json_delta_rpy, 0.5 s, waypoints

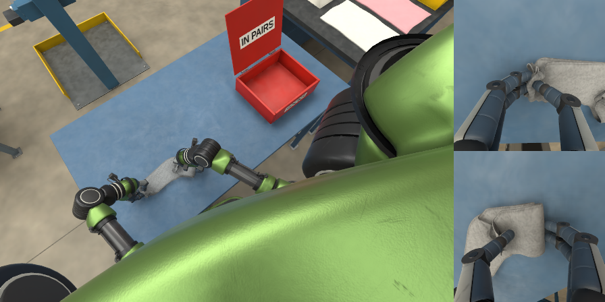R 366 -2 20, 7 8 -99, -62 -78 -11, 48, tips 0 -33 145, 12 32 147, -12 32 147. L 362 218 17, 4 -10 -99, 32 -94 11, 0, tips 0 10 145, 12 -3 147, -12 -4 146. Base. Camera 79 -26 852, 31 -16 -94, -47 -88 0

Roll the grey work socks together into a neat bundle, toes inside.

{"right": {"position": {"x": 3.7, "y": 5.2, "z": -2.7}, "rotation": {"roll": 0.1, "pitch": -0.1, "yaw": -0.1}, "grip": 0.26, "thumb": {"thumb_x": 0.0, "thumb_y": 8.2, "thumb_z": 0.0}, "index": {"index_x": 0.0, "index_y": -8.4, "index_z": 0.0}, "middle": {"middle_x": 0.0, "middle_y": -8.3, "middle_z": 0.0}}, "left": {"position": {"x": -0.7, "y": 0.1, "z": -3.1}, "rotation": {"roll": 0.2, "pitch": 0.3, "yaw": 0.0}, "thumb": {"thumb_x": 0.0, "thumb_y": -31.1, "thumb_z": -18.9}, "index": {"index_x": 0.0, "index_y": 26.2, "index_z": -15.4}, "middle": {"middle_x": 0.0, "middle_y": 24.5, "middle_z": -14.4}}, "base": {"forward": -0.1, "left": 0.0, "turn_left": 0.0}}
